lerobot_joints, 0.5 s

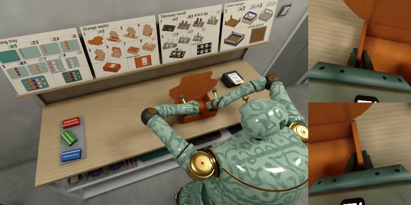R joints 115 23 -120 113 81 -89 124, 553 -118 24, 53 -15 -84, -1 -98 18, 21. L joints 110 30 -112 116 78 -91 120, 557 125 38, 54 9 -84, -2 -99 -12, 17. Torso joints 199. Base. Camera -43 478 1007, 59 -17 -79, -28 -96 -1
{"right_j1.pos": 114.7, "right_j2.pos": 22.9, "right_j3.pos": -120.1, "right_j4.pos": 113.0, "right_j5.pos": 80.9, "right_j6.pos": -88.7, "right_j7.pos": 124.4, "right_grip.pos": 19, "left_j1.pos": 110.0, "left_j2.pos": 29.8, "left_j3.pos": -112.2, "left_j4.pos": 115.7, "left_j5.pos": 78.3, "left_j6.pos": -91.4, "left_j7.pos": 119.6, "left_grip.pos": 16, "t1.pos": 199.2, "forward.pos": 0.0, "left.pos": 0.0, "turn_left.pos": 0.0}

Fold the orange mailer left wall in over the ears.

{"right_j1.pos": 113.9, "right_j2.pos": 22.7, "right_j3.pos": -120.7, "right_j4.pos": 112.6, "right_j5.pos": 79.2, "right_j6.pos": -88.6, "right_j7.pos": 125.1, "right_grip.pos": 19, "left_j1.pos": 107.4, "left_j2.pos": 29.0, "left_j3.pos": -113.3, "left_j4.pos": 113.4, "left_j5.pos": 75.9, "left_j6.pos": -90.7, "left_j7.pos": 119.6, "left_grip.pos": 11, "t1.pos": 198.1, "forward.pos": 0.0, "left.pos": 0.0, "turn_left.pos": 0.0}
